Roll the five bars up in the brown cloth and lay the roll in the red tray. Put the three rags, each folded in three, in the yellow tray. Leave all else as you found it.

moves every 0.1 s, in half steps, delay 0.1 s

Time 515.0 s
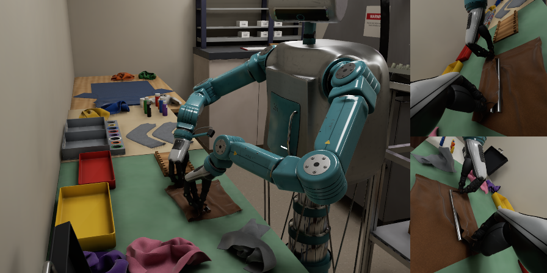C519 R477643558500600500458500409000t514535625i521547625m504547624e502587651 L494643518500600500588500452000t515458626i522447626m504451625e561593450

Lm501506497
hold
hold
hold
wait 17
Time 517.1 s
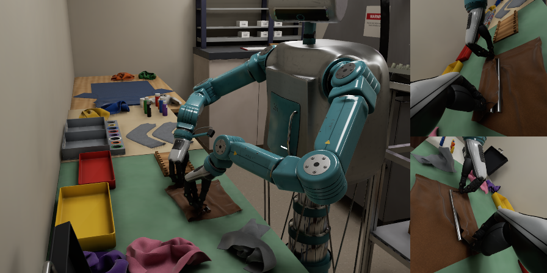C519 R477643558500600500458500409000t514536625i520547625m505546625e502587651 L494643518500600500588500452000t514457625i520447626m504451625e561593450

hold
hold
hold
hold
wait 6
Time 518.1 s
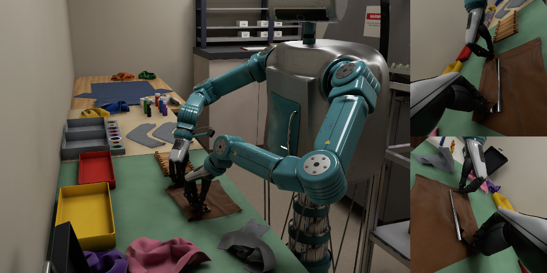C519 R477643558500600500458500409000t514536625i520547625m505546625e502587651 L494643518500600500588500452000t514457625i520447626m504451625e561593450

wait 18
R500500502496500501500 L502500500500500502500
R501500504493500504500 L504500499503500505500
R504500509487500507500 L509500496507500513500
R506502515480500509500 L515500492511500520500
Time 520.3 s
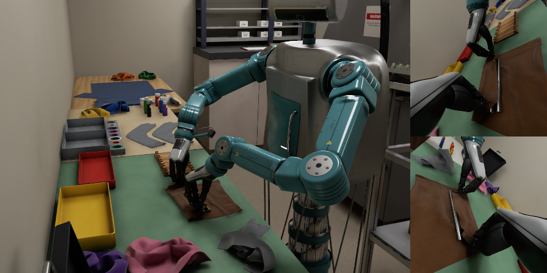C519 R477643559498600496458496409000t514536625i520547625m505546625e503587653 L494643518497600502588503452000t514457625i520447626m504451625e563594450

R509502520474500510500 L519502491514500525500
R509504522470500513500 L519502491515500529500
R509506522469500516500 L521504493518500531500
R511508520468500514500 L521506493518500531500
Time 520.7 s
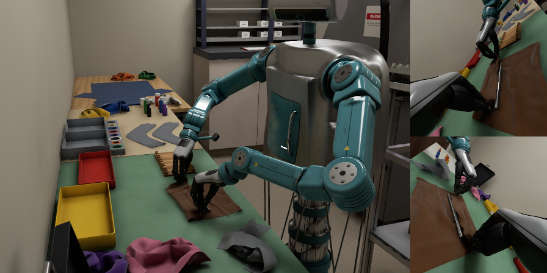C519 R479643562489597477460475412000t513536625i520547625m505546625e510589662 L497643517478597512585525454000t514457625i520447626m504451625e575596446

R511508518468500514500 L519508495515500529500
R511510518470500513500 L518510496515500529500
R511512518472500513500 L518510496515500527500
R508510515476500512500 L516510496512500524500
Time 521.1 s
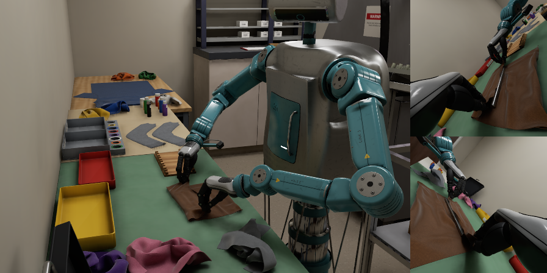C519 R481644566480588456464452420000t513536625i520547625m505546625e522593670 L500645516458588523577548458000t514457625i520447626m504451625e590600446

R505508511483500508500 L510508498508500517500
R503506505491500504500 L506506499504500509500
R500502502
L500500498500498502500
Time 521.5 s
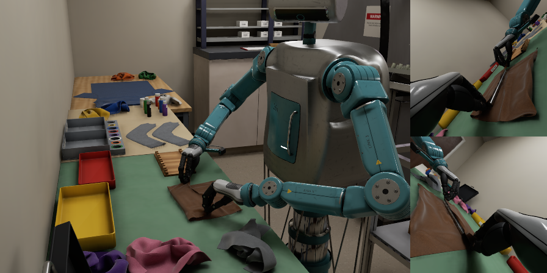C519 R482646567476581447466441426000t513536625i520547625m505546625e530598672 L502646516449581528571558461000t514457625i520447626m504451625e600605451

R500500502
hold
hold
hold
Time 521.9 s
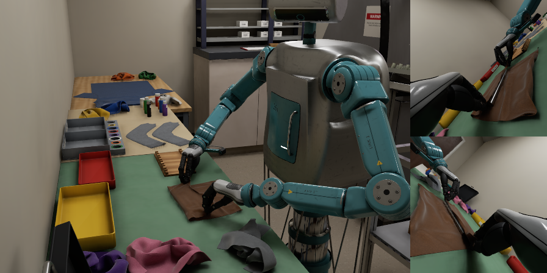C519 R482646567476581447466441426000t513536625i520547625m505546625e530598672 L502646516448581527571559461000t514457625i520447626m504451625e601606451

hold
hold
hold
hold
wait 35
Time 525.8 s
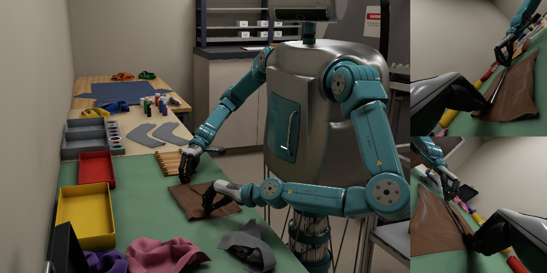C519 R482646567476581447466442426000t513536625i520547625m505546625e530598672 L502646516448581527571559461000t514457625i520447626m504451625e601606451

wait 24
R500500498
R500498498t503516495i500493497m499499499 L499500502t503484495i500510496m500503498
R500498498t502510498i501500500m499503500 L499498502t502492497i501507498m500501499
R498498499t502500499i501511501m499512500 L499498502t501504499i501499499m500494500
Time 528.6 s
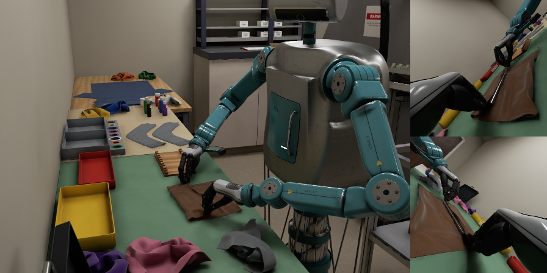C519 R482645567476581447466442426000t514536625i521547625m504547625e530598672 L502646516448581527571559461000t514457625i521446626m504451625e601606451

R498496499t502505499i500509502m500506501 L498496500t501502499i500501499m500499500
R500496498t502498500i500512500m500509501 L498496500t501504498i500497499m500493500
R500496500t500499500i500504499m500503500 L500494500500500498500t501502499i500499499m500497500
R503492505502500500500t500493500i500506499m500507500 L503492497499500496500t501508499i500493499m500492500
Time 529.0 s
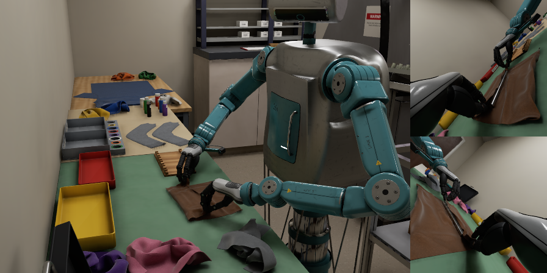C519 R481645567476581447466442426005t516538624i521558626m504556625e529597672 L502645516448581527571559461000t515460624i521446625m504446625e600606451

R504488509506500499500t500498500i500499500m500501500 L509488494497500495500t500503500i500497500m500497500
R505486513507500496500t500493500i500505500m500506500 L513484493496500493500t500507501i500492501m500493500
R506482515507500496500t500497500i500501500m500502500 L515484492496500493500t500503501i500496501m500496500
R508482515509498496500t500495500i500505500m500505500 L517484494496502493500t500506500i500494500m500494500
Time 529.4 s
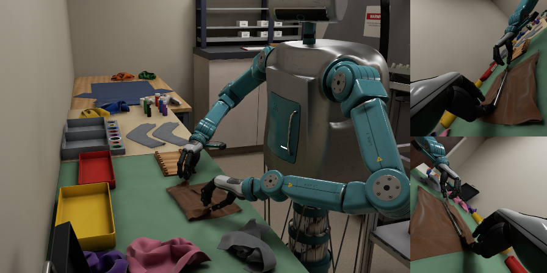C519 R482642569477584450465445424014t515532624i521561625m504561625e529594674 L504642515452584526574554460012t515467624i521439625m504440625e599602448

R512484514511494495500t500498500i500502500m500502500 L518484496496506491500t500502500i500499500m500499500
R516486508511488495500t500496500i500504500m500504500 L516486500493512487500t500505500i500496500m500496500
R520490506513482495500t500498500i500502500m500502500 L515490503490516486500t500502500i500498500m500498500
R523492503515478494500t500496500i500504500m500504500 L514492507490522486500t500505500i500495500m500495500
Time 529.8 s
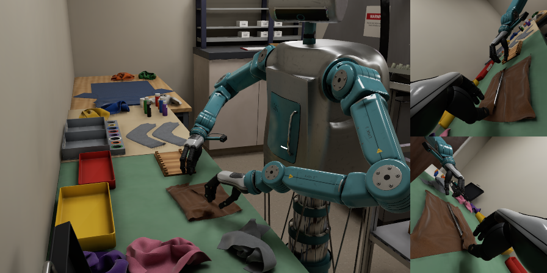C519 R486639571483588456469453418022t515528624i521565625m504565625e524586677 L508639514460588524575547453021t515471624i521435625m504435625e597595442

R525492500517474494500t500499500i500501500m500501500 L515492511490524486500t500501500i500499500m500499500
R527492500519472493500t500496500i500504500m500504500e440422480 L517492512490526486500t500504500i500496500m500496500e445442476
R529492499519470495500t500499500i500501500m500501500e442422471 L517494512488528484500t500501500i500499500m500499500e442442481
R533494498520470497500t500495500i500504500m500504500e439416459 L515494511486528485500t500505500i500496500m500496500
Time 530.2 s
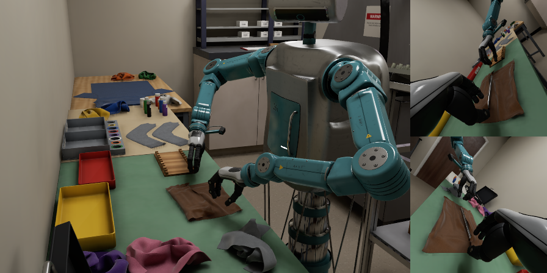C519 R492638572494594465484465408028t515525624i521568625m504569625e512571675 L512638517474594523569535437027t515474624i521432625m504432625e587584436

R530494497520470497500t500499500i500501500m500501500e440414449 L516492515486530485500t500501500i500499500m500499500
R529494499522470499500t500495500i500504500m500504500e450424446 L518492516484530485500t500505500i500495500m500495500
R529494499523470501500t500499500i500501500m500501500e468454460 L518494516485528487500t500501500i500499500m500499500
R533494498521468501500t500495500i500505500m500504500e482484476 L518494516485528487500t500505500i500495500m500495500
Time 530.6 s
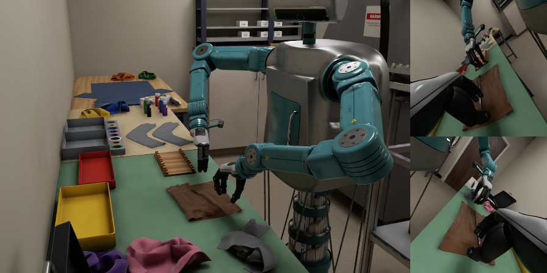C519 R498636573500598479505479402035t515522624i521571625m504572625e501554665 L516637519488598516557520420034t515478624i521428625m504428625e575574435

R534494498521470501500m500503500e487500480 L518492516483528490500i500497500m500497500
R524494498515478501500i500503500 L513494511488522493500
hold
hold
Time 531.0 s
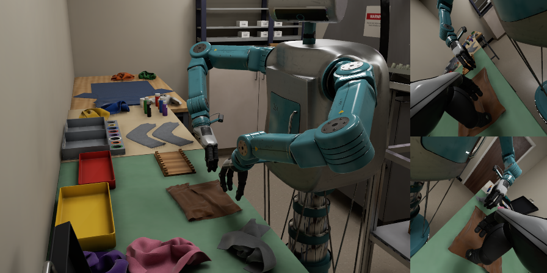C519 R504635573502600492523491403042t515518624i521575625m504575625e498552661 L519635521496600508543509410041t515481624i521425625m504425625e566569437

hold
R501504498 L499504504500500500500
R505510495500500502500m500501500e500516498 L500510508498502499500
R510520491502498501500e496526493 L501520514498506499500
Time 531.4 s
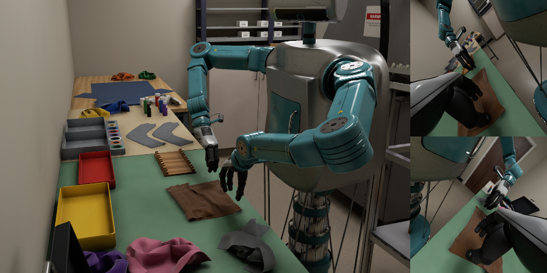C519 R504636573502600492523491403042t515518624i521575625m504575625e497553661 L519636522496600508543508410042t515482624i521425625m504425625e566569437

R514530490504498501500i500501500e494534485 L501530522498510499500t500501500i500499500m500499500
R516538488504496501500 L500538527496512499500
R515540486504496501500 L500540527496514499500
R513536487504498501500 L501536522496512499500
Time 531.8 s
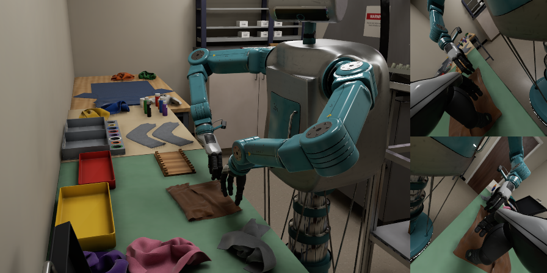C519 R507643570501600495526494404043t515518624i521576625m504576625e496559658 L520643527498600505536505407043t515482624i521424625m504424625e560572440

R512528489t500499500 L500528516498508499500
R507520494 L500520510498504500500
R503514497500498500500 L502514508
R502510500 L500510502
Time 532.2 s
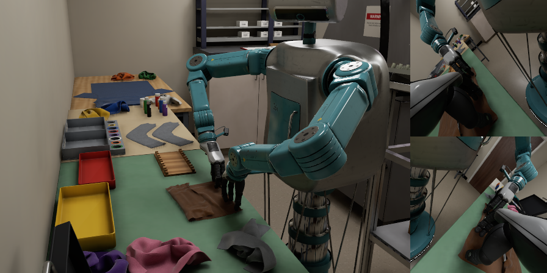C519 R509648568501600496526496404044t515517624i521576625m504576625e495564654 L520648530499600503531503405044t515483624i521424625m504424625e556576444

R500510502 L500510500
R501510504t501501500 L502510500
R503510503500500500500 L504510499t501499500
R505510505 L508510500
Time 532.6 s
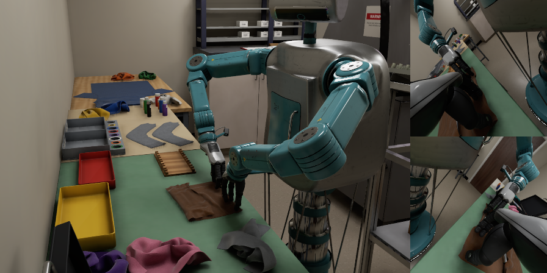C519 R509649568501600497527497404044t514517624i521576625m504576625e494564653 L520649530498600502531503405044t514483624i521424625m504424625e555577445

R508510506 L511510502t502499501
R508510506500498498500t503501501 L513510503t504499501
R510508508 L515510503501498498500
R510508508t505500501 L517510502t506499501
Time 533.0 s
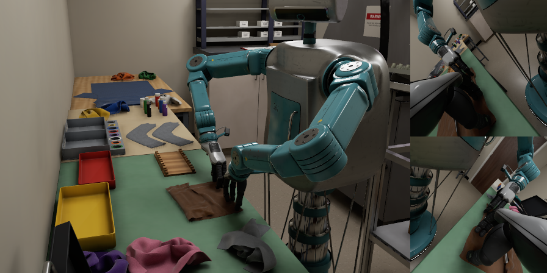C519 R510649569500600497528497404043t512518624i521576625m504576625e495564654 L522649531498600502530503405044t512483624i521424625m504424625e556577445

R510510508 L517510502t507499501
R510510508500498498500t505499501 L517510502504496499500
R513510509t506498501 L517510502t508500500
R513510509 L517510502t508501500
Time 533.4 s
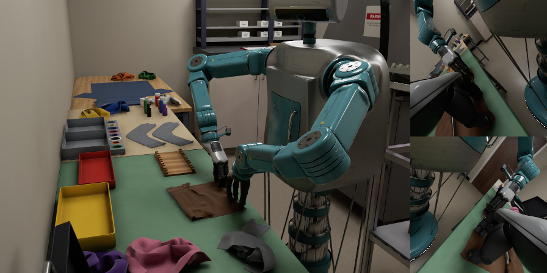C519 R512649570500600497529497404042t513519624i521576625m504576625e495564655 L524648531498600503532503405042t513481625i521424625m504424625e558578444

R511510510 L517510502501498498500
R511510510498498499500t506497500 L517510502t507503501
R511510510t506496500 L515510503
R508510508500500498500 L513510501502498500500t507504501
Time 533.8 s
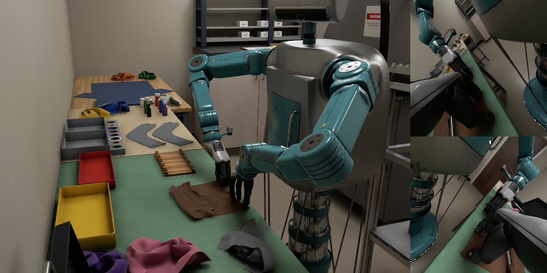C519 R513648571500600497530497405042t514519624i521576625m504576625e496565656 L527649532499600502533503405041t515480624i521424625m504424625e559580444

R505510505t505495501 L508510498
Rt505495501
Lt506505501
hold
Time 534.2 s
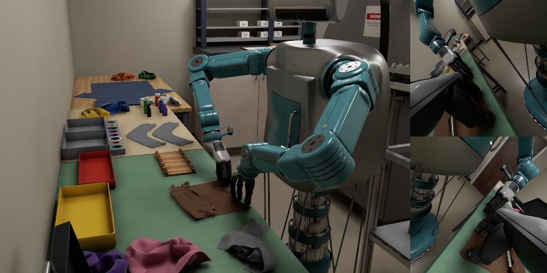C519 R514649571500600497530497405043t516519624i521576625m504576625e496565656 L527648532498600503533503406042t516481624i521424625m504424625e560580444

Rt504495501
Lt506506500
hold
Rt501500500i500499500m500499500 Lt501499500i500502500m500501500
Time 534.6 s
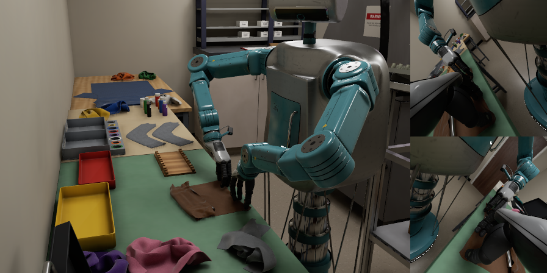C519 R514648571500600497530497405043t516518624i521576625m504576625e496565656 L527649532498600503533503406042t516481624i521424625m504424625e560580444

R505510503t500506499i500495499m500497499 L504510501t500494499i499505499m500502499
R504510501t500512498i499492499m500496499 Lt500489499i499507499m500504499
R502510500t501513498i499492499m500496499 L500510502t501487498i500507499m500504499
R501510498t501511498i500494499m500496499 L499508502t502489499i500506499m500504500
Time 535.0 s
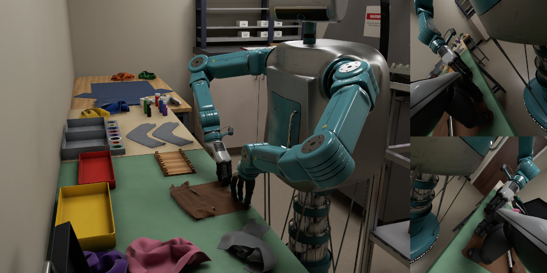C519 R514649571500600497530497405032t515525623i521570624m504573624e496565656 L528649532498600502533503406032t514475623i521430625m504427624e560580444

R501508498t501507499i500495499m500496499 L499508504t502492499i500505499m500504500
R501506498t501505500m500496500 Lt502495500i500504500m500504500
R501506498i500497500m500496500 L499506502t501496500i500504500m500504500
R500506498t501503500i500497500 L499506502t501496500i500504500m500504500
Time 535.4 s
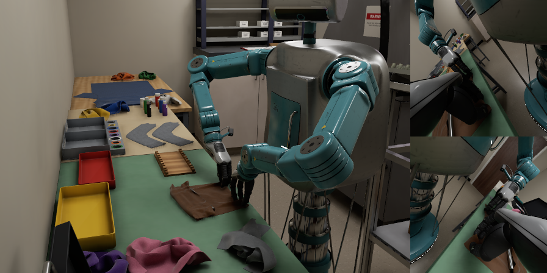C519 R514649570500600497530497405017t516535621i521565623m504568624e496566655 L527649533498600503533503406017t515465622i521436624m504431624e559581444

R500506498t500502500i500497500m500497500 L499506502t501496499i500504499m500504500
R500506498t500503500i500496500m500497500 L499506502t501496499i500504499m500503500
R500506498m500497500 L499506502m500503500
R500506498t500503500i500497500m500497500 L498506500t501498500i500502500
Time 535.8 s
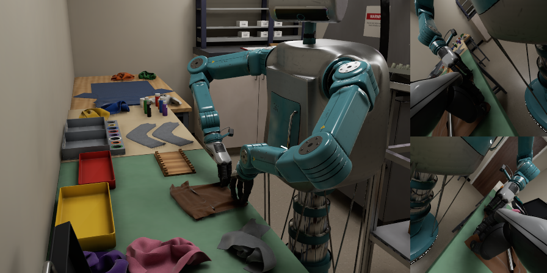C519 R514649570501600496530496405009t516538621i521561624m504564624e496566655 L527649534498600504533504406007t516461621i521440623m504436623e559581445

R500506498t500503500i500497500m500497500 L498506500t501498500i500502500m500502500
Ri500497500 L498506500
R500506500t500502500i500497500m500497500 L498506500t501498500i500502500m500502501
R500506498t500502500 L498506500
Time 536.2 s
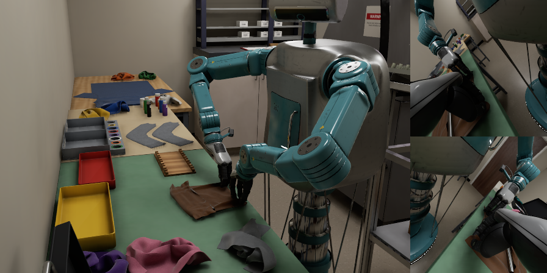C519 R515649569501600496530496405003t516541621i521557623m504561624e495566654 L526649535498600504533504406003t516459621i521443623m504438623e558582445

Rt500503499i500497499m500497500 L499506502t500497500i500502500
R498506499 Lm500501500
Rt500503499i500497499m500498500 L499508502t501496499i500503499m500501500
R500506498 L499508502t501496499m500502500
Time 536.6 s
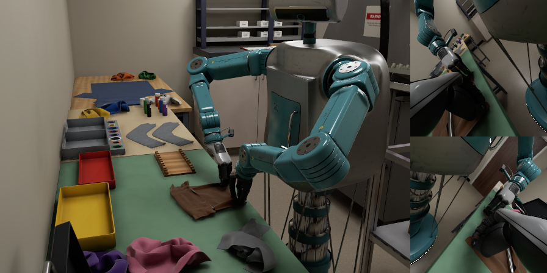C519 R515649568501600496530496405000t516542621i521556623m504558623e495567654 L526649535498600503533504406002t515459622i521443624m504440623e558582446

R500508498 L499508502
Rt500504499m500499500
L498508500i500504499
hold
hold
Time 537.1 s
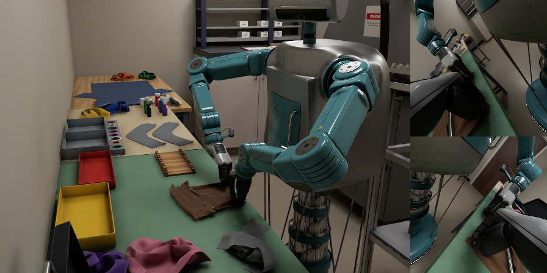C519 R515649568501600496530496405000t516542621i521556623m504556623e495567653 L526649536498600503533504406001t516459622i521443624m504442623e557582446

Lt501495499
Rt501508497i499494498m500498499 Lt501490497i499507498m500503500
Rt501510497i499493498 Lt501489496
Lt501489496i499509497m500503499
Rm500498500 Lt502488496m500503499
Rt501511496i500492497
Ri500491497m500498500 Li500509497
Rm500498499 Lt502488495i500510497m500503499
R498506500 L500506498500500498500
R496500501501500498500m501498499 L499502496499498496500
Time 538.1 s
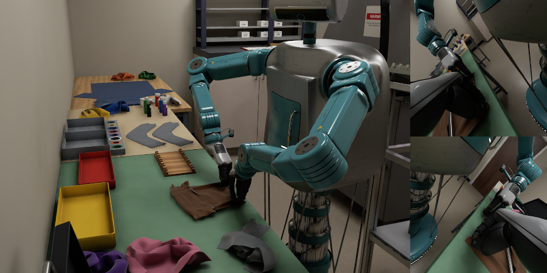C519 R515649567501600496530496405000t516543622i521556624m504554623e495567653 L525649536498600504533504406000t516458622i521444624m504444624e557582446

R489488498502500493500 L493492496502498491500t502487495i499510496m501503499
R482470494504500489500t501512496i499490497 L486476493504498489500
R477454489505500486500m500498499e491470490 L478462493505496485500
R470448487505500486500t501512495m500497499e495478495 L473456490506494482500i499511496m500503499
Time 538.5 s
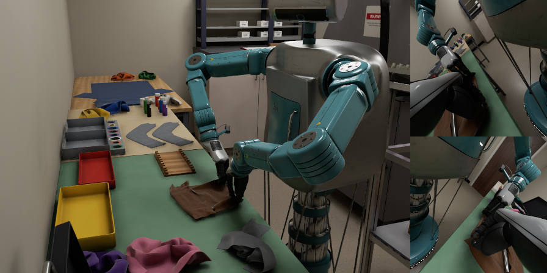C519 R512645567507600498530496405000t516543622i521556624m505554623e493563652 L524646535505600505535503406000t515457622i521444625m505445624e555579446

R465448484506498484500t502513495i500489496m500496499e494488493 L469456489508494482500e483460496
R458450479506498482500e492492485 L463460484508494482500t502487495
R453454476504500483500 L458464481507492480500m500503499
R449460475505500485500 L458468479509492479500
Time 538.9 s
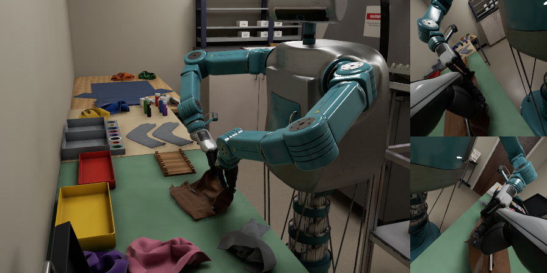C519 R504634563518598503530497405000t516543623i521555625m505553624e492559650 L517637532518598511540503408000t515457622i521444625m504445624e552571445

R444470474505500485500i499489496 L456476478510492481500m500504499
R440482471505502485500 L453486476510492481500t502486495
R437494470505502485500 L451496475510490481500
R439506469505502486500t501514494e487516439 L451502475510490481500i499512495
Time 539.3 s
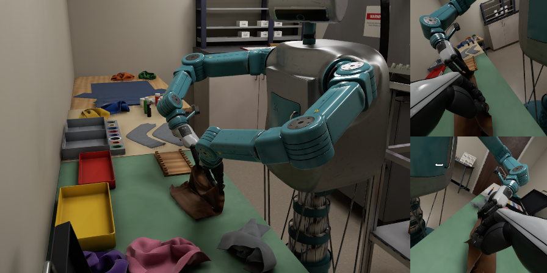C519 R493628557530595506529496405000t516543623i522555625m505553624e490561642 L508632528531593520546503411000t515457623i521444625m504446624e551571446

R444516470504502489500e491518438 L455508474508492484500t502486494
R448526473504502491500 L461516476509492486500m500504498
R456534478504502491500 L466524479507492486500i500513495
R462540478502502491500 L469530481507494488500
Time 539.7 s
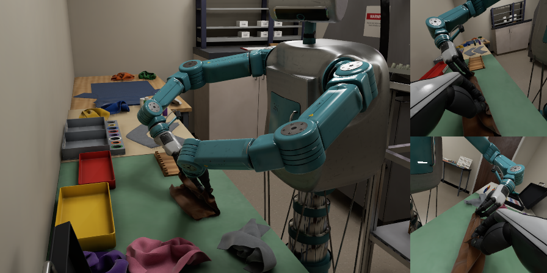C519 R481632551539592508528496404000t516543623i522555625m505553624e488566629 L499634523541587528552503415000t515457623i520443625m504446624e548575450

R465542482502502493500 L471532482506496490500
R467540483503502495500 L473528484506496490500
R476530485501502498500 L481522488504496493500
R486520491501500498500 L488514493
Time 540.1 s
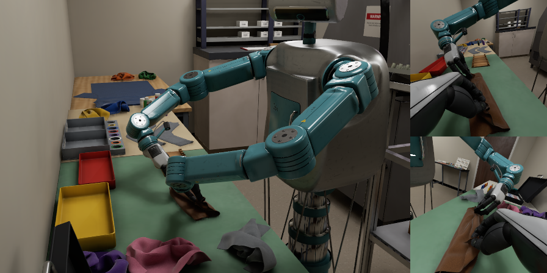C519 R474640547544589509527496404000t516543623i522555625m505553624e489574615 L493640519547582534555503416000t516457623i521443625m504446624e545581456

R493510498 L495508497500500498500
hold
hold
hold
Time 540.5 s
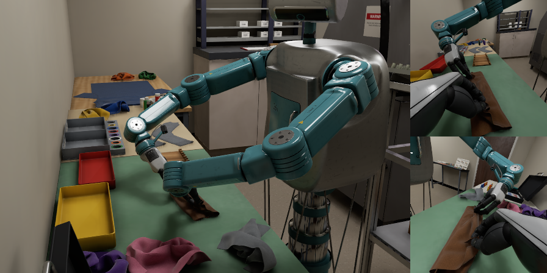C519 R473641547545589509527496404000t516543623i522555625m505553624e491576609 L492641519548581535555503417000t516457623i521443625m504446624e543582458

hold
hold
hold
hold
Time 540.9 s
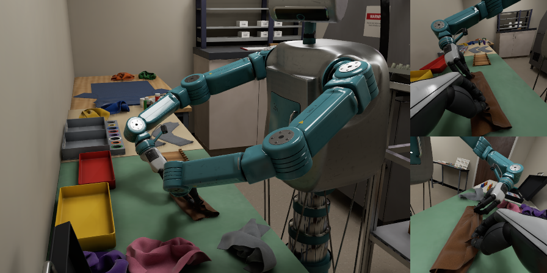C519 R473641547545589509527497404000t516543623i522555625m505553624e491576609 L492641519548581534555503417000t516457623i521443625m504446624e543582458

hold
hold
hold
hold
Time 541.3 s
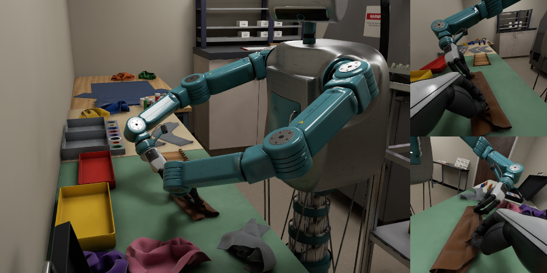C519 R473641547545589509527497404000t516543623i522555625m505553624e491576609 L492641519548581534555503417000t516457623i521443625m504446624e543582458

hold
hold
hold
hold
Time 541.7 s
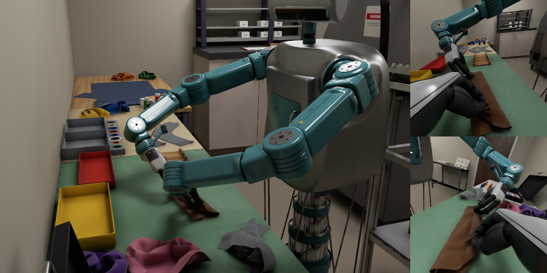C519 R473641547545589509527497404000t516543623i522555625m505553624e491576609 L492641519548581534555503417000t516457623i521443625m504446624e543582458

hold
hold
hold
hold
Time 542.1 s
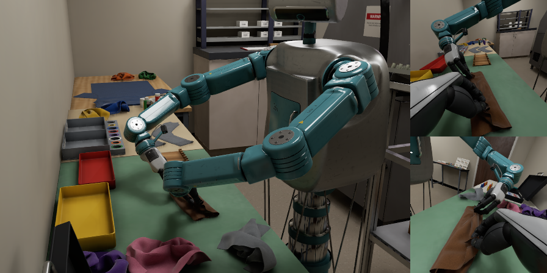C519 R473641547545589509527497404000t516543623i522555625m505553624e491576609 L492641519548581534555503417000t516457623i521443625m504446624e543582458

hold
hold
hold
hold
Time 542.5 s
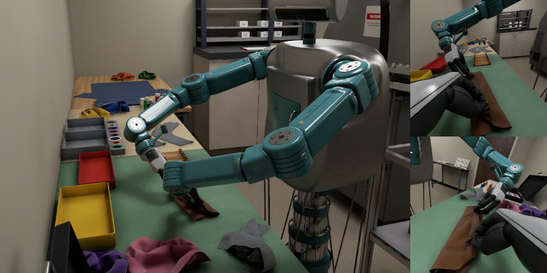C519 R473641547545589509527497404000t516543623i522555625m505553624e491576609 L492641519548581534555503417000t516457623i521443625m504446624e543582458

hold
hold
hold
hold
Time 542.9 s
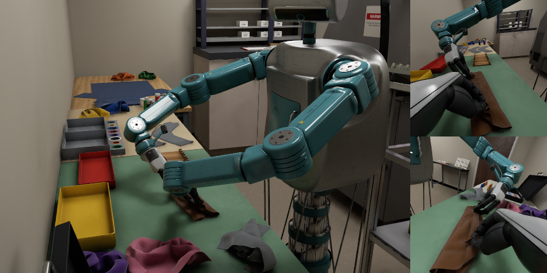C519 R473641547545589509527497404000t516543623i522555625m505553624e491576609 L492641519548581534555503417000t516457623i521443625m504446624e543582458

hold
hold
hold
hold
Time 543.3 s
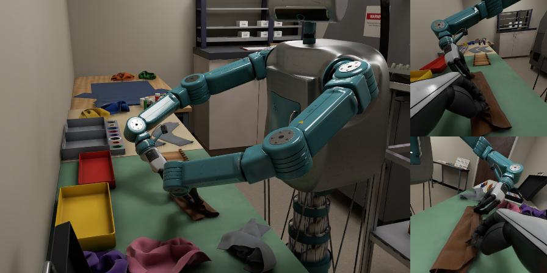C519 R473641547545589509527497404000t516543623i522555625m505553624e491576609 L492641519548581534555503417000t516457623i521443625m504446624e543582458

hold
hold
hold
hold
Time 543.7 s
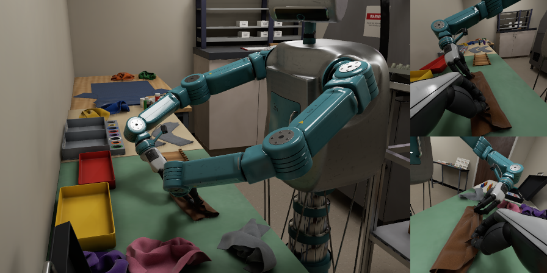C519 R473641547545589509527497404000t516543623i522555625m505553624e491576609 L492641519548581534555503417000t516457623i521443625m504446624e543582458

hold
hold
hold
hold
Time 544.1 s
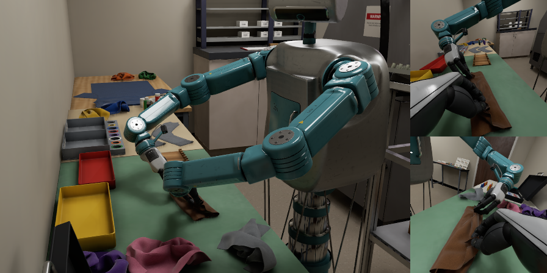C519 R473641547545589509527497404000t516543623i522555625m505553624e491576609 L492641519548581534555503417000t516457623i521443625m504446624e543582458

hold
hold
hold
hold
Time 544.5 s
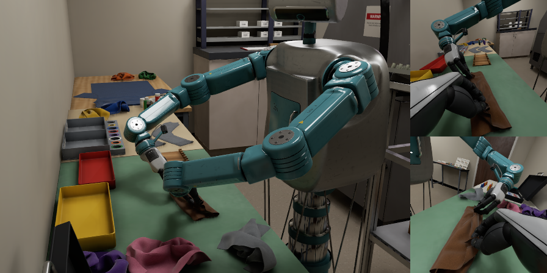C519 R473641547545589509527497404000t516543623i522555625m505553624e491576609 L492641519548581534555503417000t516457623i521443625m504446624e543582458

hold
hold
hold
hold
